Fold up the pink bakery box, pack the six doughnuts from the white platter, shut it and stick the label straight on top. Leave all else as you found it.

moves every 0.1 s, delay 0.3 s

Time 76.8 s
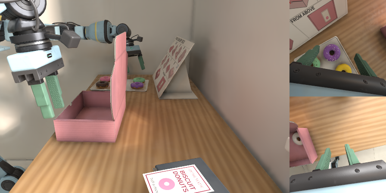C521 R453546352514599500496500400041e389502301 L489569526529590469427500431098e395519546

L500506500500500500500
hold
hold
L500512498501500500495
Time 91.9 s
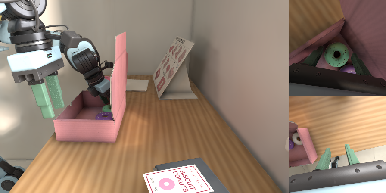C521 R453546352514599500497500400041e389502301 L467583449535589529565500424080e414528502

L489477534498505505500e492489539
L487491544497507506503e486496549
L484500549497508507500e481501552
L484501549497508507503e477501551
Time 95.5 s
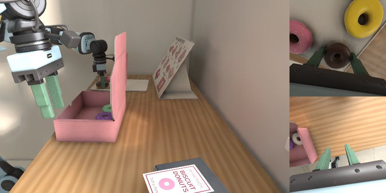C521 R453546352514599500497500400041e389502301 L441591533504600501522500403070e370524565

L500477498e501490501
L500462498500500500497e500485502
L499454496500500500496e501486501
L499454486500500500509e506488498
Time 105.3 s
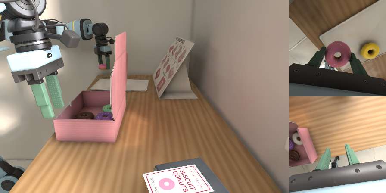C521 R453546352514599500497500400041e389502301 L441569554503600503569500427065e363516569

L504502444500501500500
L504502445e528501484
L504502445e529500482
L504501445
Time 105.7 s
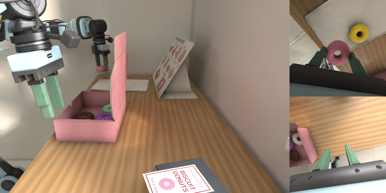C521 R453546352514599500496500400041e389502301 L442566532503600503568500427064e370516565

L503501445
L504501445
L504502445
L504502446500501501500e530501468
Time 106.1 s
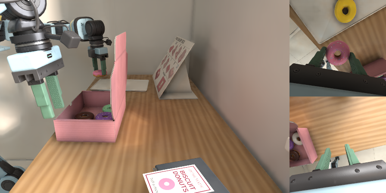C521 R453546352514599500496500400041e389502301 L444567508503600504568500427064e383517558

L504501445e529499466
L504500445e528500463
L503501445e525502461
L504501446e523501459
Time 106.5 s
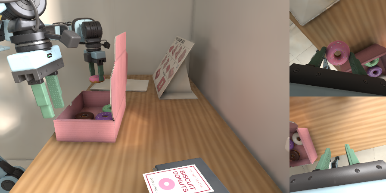C521 R453546352514599500497500400041e389502301 L446567484503600504568501426064e396519545

L504502449
L503502456499501500500
L502500465
L501500481
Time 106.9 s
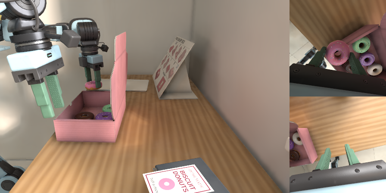C521 R453546352514599500497500400041e389501301 L447568460503600504567501426064e407519528

hold
hold
hold
hold
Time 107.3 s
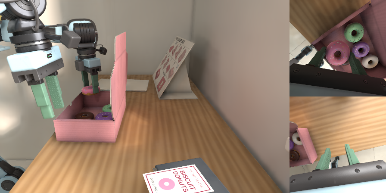C521 R453546352514599500497500400041e389502301 L448568448503600503567501426064e412520515

L500514500500500499500
L499529500
L499541500
L500543500e497518499
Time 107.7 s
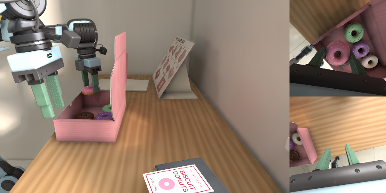C521 R453546352514599500497500400041e389502301 L448568448503600503567500426064e412520515

L500538500
L501527500500501500516
L500515500
hold
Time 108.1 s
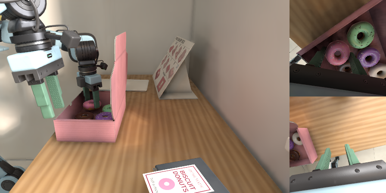C521 R453546352514599500497500400041e389502301 L447586448503600503567500426064e411528515

L500500500500499499500
L500499500
L500500500500500500500
L500500500
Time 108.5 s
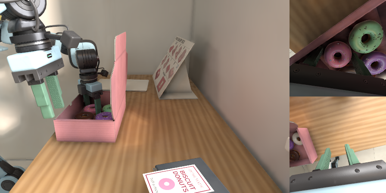C521 R453546352514599500497500400041e389502301 L447591448503600503566500425080e410531515

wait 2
L500488500
L500475500
L500461500
L499454501500501500500e504476502
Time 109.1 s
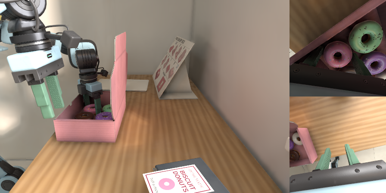C521 R453546352514599500497500400041e389502301 L447591448504600503566500425080e410531515

L502454509500505500500e502474507
L504461519500509500503e498478514
L506476528500513500500
L507491533500517500505
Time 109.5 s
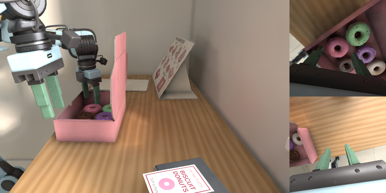C521 R453546352514599500497500400041e389502301 L447576448504600503566500425080e411524516

L507499534501519500500
L508500534501518500500
L508500534500518500500
L508500534500518500503
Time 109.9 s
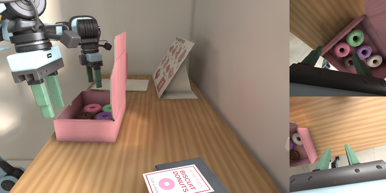C521 R453546352514599500497500400041e389502301 L449565457504600502554500416085e409518524

L507500533500518500500e488496520
L507501532500519500500
L508500532500519500500
L507500532501518500504
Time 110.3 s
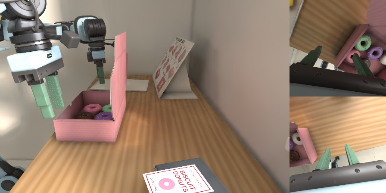C521 R453546352514599500497500400041e389502301 L453565474505600501525500403088e404518534

L507500532501518499500
L507500532500518499500
L508500533500519500500
L508500533500519500503
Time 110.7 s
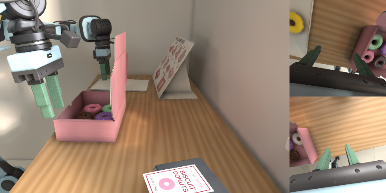C521 R453546352514599500497500400041e389502301 L456565488505600500497500400092e399517541

L507500533500518500500e490495511
L507500532501518500500
L508499534501518500500
L508500534500518499504
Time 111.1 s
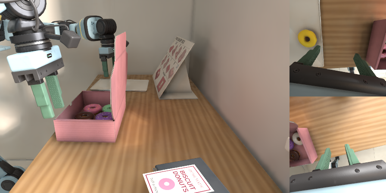C521 R453546352514599500497500400041e389502301 L460565502505600499470500405095e394517547

L508502535500519499500
L508505534501518500500
L507517530501514500500
L505529523500510499500
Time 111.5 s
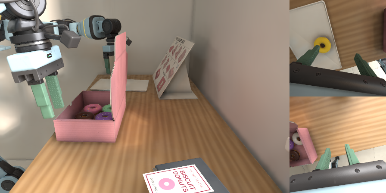C521 R453547352514599500496500400041e389502301 L463565517504600498445500416099e391516550

L503533514500506499500
L502529506e501508499
L501517501
L500505500
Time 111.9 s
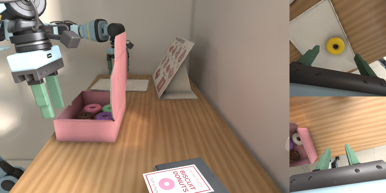C521 R453547352514599500497500400041e389502301 L466572529503600497428500430099e389518552

hold
hold
L498512500500500501495
L497524500500500501489
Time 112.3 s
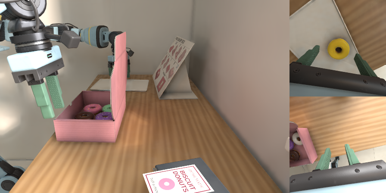C521 R453546352514599500497500400041e389502301 L466580531504600497427501432099e389521551

L497528500
L499523500
L500513500
L500504500
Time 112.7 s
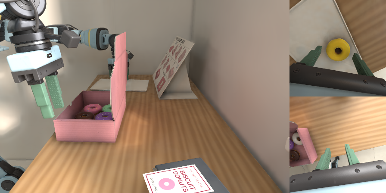C521 R453546352514599500497500400041e389502301 L465585531503600497427500432088e389523551

hold
L500500500500499500480
hold
L500500500500500500500
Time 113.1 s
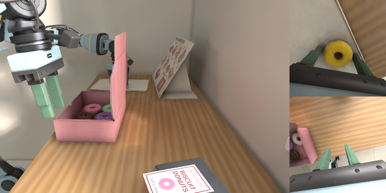C521 R453546352514599500497500400041e389502301 L465591531503600497427500432088e389526551

hold
hold
hold
hold
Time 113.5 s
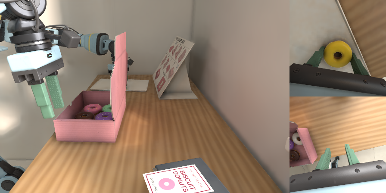C521 R453546352514599500497500400041e389502301 L465591531503600497427500431069e389526551

L500488499500500500497
L500474499500500500496
L500459498500500500509
L499452495500500500497e501479503
L498454482
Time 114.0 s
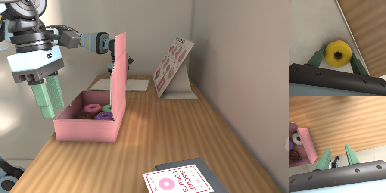C521 R453547352514599500497500400041e389502301 L465588531503600497427500431067e389525551

L495465468500500501497
L493481456
L492495449500500501497
L492501445e513500486
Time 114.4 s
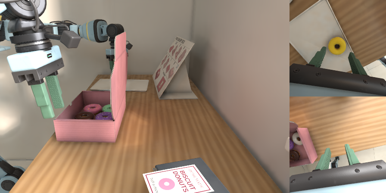C521 R453546352514599500497500400041e389502301 L464569526503600497427500431060e389517552

L492501450
L495500471
L498501491
hold
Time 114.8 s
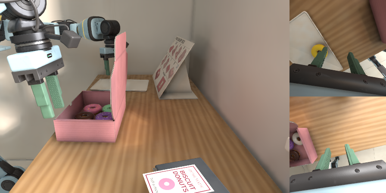C521 R453546352514599500497500400041e389502301 L461566504503600497427500431057e394516547

L500501502500501500512
L502503511500504500500
L504506524500509500527
L506510535500513499500
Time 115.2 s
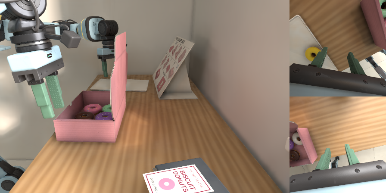C521 R453546352514599500497500400041e389502301 L460566499503600497427500431057e396516545

L507512541500515499516
L507516544500515500500
L506520542500512500500
L504523535500507499500
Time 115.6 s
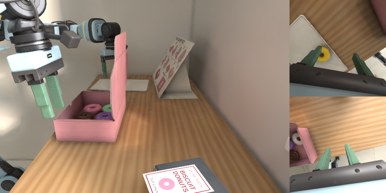C521 R453546352514599500497500400041e389502301 L462570510503600497418500443094e393517548

L502521525500503499500e494504505
L500514514
hold
L500501500
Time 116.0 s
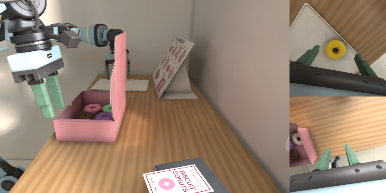C521 R453546352514599500497500400041e389502301 L464578527502600496410500456100e390521551

hold
hold
hold
L500510499500500500494
L500521498500500500488
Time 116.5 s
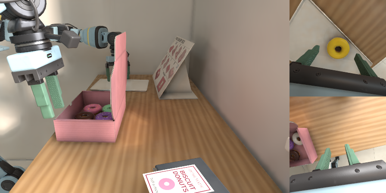C521 R453546352514599500496500400041e389502301 L464581529502600496410500456100e389521552

L500526499
L500522500
L499513500
hold
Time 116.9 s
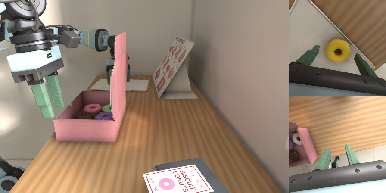C521 R453546352514599500497500400041e389502301 L464587528502600496410500456100e389523551

L500500500
L500500500500500500480
hold
hold
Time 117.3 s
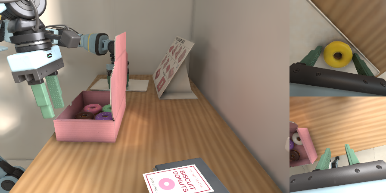C521 R453546352514599500497500400041e389502301 L464591528502600496410500456088e389526551

hold
hold
hold
L500488500
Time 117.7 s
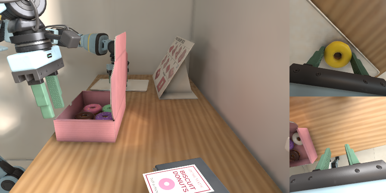C521 R453546352514599500497500400041e389502301 L464591528502600496410500456069e389526551

L500475499500500500497
L500460498500500500496
L499453495500500501509e501479502
L498453484500499501497
L496463471500498500500
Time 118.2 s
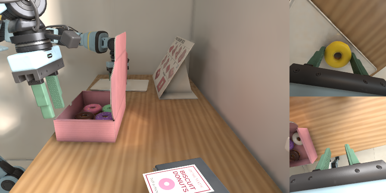C521 R453546352514599500497500400041e389502301 L464586528502600496410500456068e389524551

L494480457500497500500
L492494450500497501500
L492501446500496501500e513501486
L492501446500496501500e514499484
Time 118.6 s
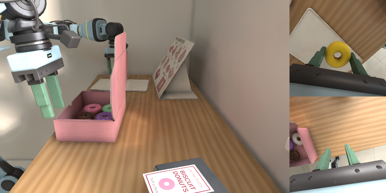C521 R453546352514599500496500400041e389502301 L463568522502600496411500455065e390516551

L492500446500496500500
L492501446499496500500
L492501446499496501500
L492501447500497501500
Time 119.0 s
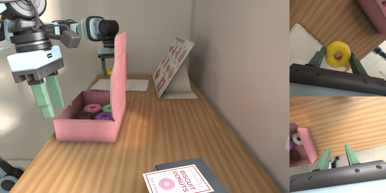C521 R453546352514599500497500400041e389501301 L460566499502600497414500450065e396516545

L492501446500497500500e518499471
L492501446500496500500
L492500447500496500500
L492500446500496500500
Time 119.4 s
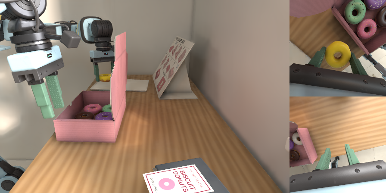C521 R453546352514599500496500400041e389501301 L456566476502600496417500445065e403518535

L492501446499496500500
L492501446499496500500e512499459
L493501446500497500500e510497457
L493500447500497500500e508498455
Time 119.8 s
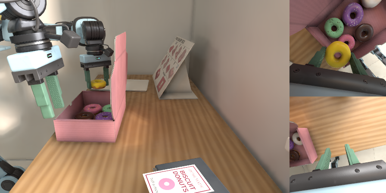C521 R453546352514599500496500400041e389502301 L453567455502600497420500440065e411518519

L492501449500496500500e505500456
L493500452500496500500e502499457
L494501459500497500500e500499462
L495500467
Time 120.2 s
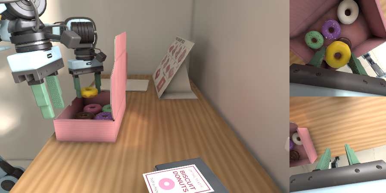C521 R453547352514599500496500400041e389502301 L449567429502600497424500436065e415518500

L497500481499499499500
hold
L500500500
hold
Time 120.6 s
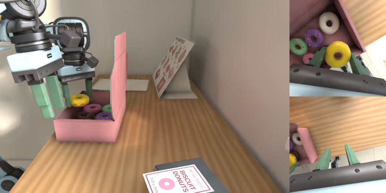C521 R453547352514599500496500400041e389502301 L446567411502600497427500432065e415517484

L500502499
L500514499
L500529500501500501500
L500541500
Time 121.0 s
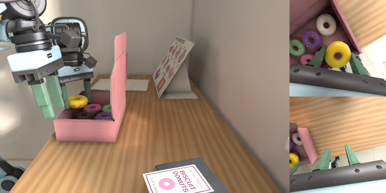C521 R453546352514599500497500400041e389501301 L446567409503600496427500432065e415517483

L500545500500500500500
L500539500e497518499
L500528500500499499515
L500514500
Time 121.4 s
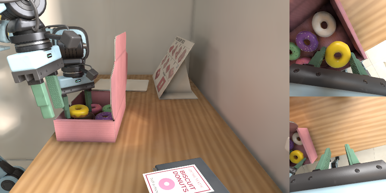C521 R453546352514599500497500400041e389502301 L446578409502600497427500432065e415523481

L500505500500500500500
hold
hold
hold
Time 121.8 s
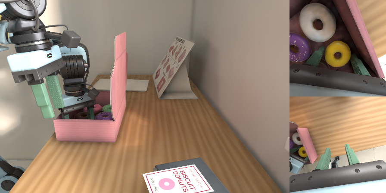C521 R453546352514599500497500400041e389502301 L446591409503600497427500431079e413529481

L500488500
R500500500500499500500 L500474500
R502495502501492497500 L500460500
R504491504503486495503 L499452502500500500497
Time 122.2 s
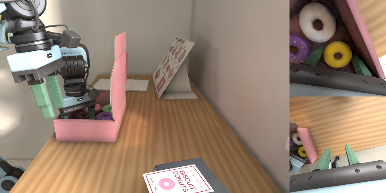C521 R453546352514599500497500400041e389502301 L446591409503600497427500431080e413529481

R504489505503483494500 L501450510499501500500e504473514
R504490505503482494504 L502455521499503499495e504475523
R505490506503481493500 L505465536498504499500e502483537
R505490505503482494500 L506476546497505498494e499491548
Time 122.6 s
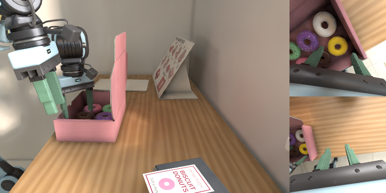C521 R454544353518598504510503401044e388502300 L446573410503600496427500432077e415522482

R504490505503482494500 L507481551497505498500e495494552
R505490506503482494500 L506482551497506498495
R505490506503482494500 L507482551497506498500
R505491505504482494504 L507482551497506498494
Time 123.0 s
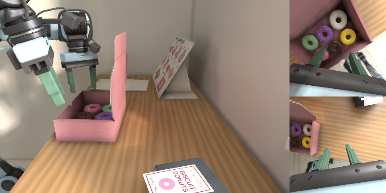C521 R456540355525596515538504407045e385502298 L448559426506600493423500436066e416514498

R506491506505482493500 L507482551497505498500
R507492507505483493500 L507482551497505498496e483494540
R508492508505483494500 L509480549497506497500e482492536
R509493509506483495500 L512476547496507497500e483492530
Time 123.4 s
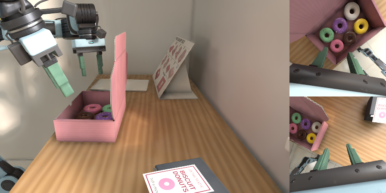C521 R458535357528592527562504422049e384503297 L452551448508599487418499443055e411513519

R511494510507483494500 L518472542495508498500
R512497511508483494500 L523469537495510498500
R515498512509484495500 L527466531495511497500
R516500514510485496500 L530468524495512497500
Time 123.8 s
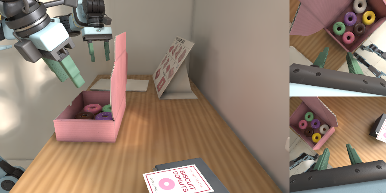C521 R462532361527587542580503440049e384504298 L456541469510598481413500451051e403510535

R517501515510486496500 L533480506495514499500
R517502515510486497500 L536492487496515501500
R514508516508489498500e515507514 L529507479498512501500
R511514518506493498500 L517518481499507501500
